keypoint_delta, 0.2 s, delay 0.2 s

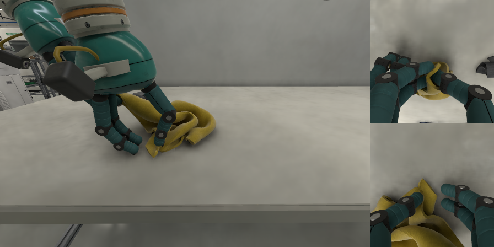R -66 118 189, 15 98 14, -99 15 0, 24, tips 0 -21 146, 12 20 147, -12 20 147. L -140 66 244, 46 88 8, -20 2 98, 0, tips 0 6 142, 12 -6 144, -12 -9 145. Base. Head 0 25. Camera 939, 0 42 91, 100 0 0

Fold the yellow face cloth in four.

R503501500477503500525496500t500523491i500483494m500482494 L500500500t500477486i500518491m500522489 B500500500
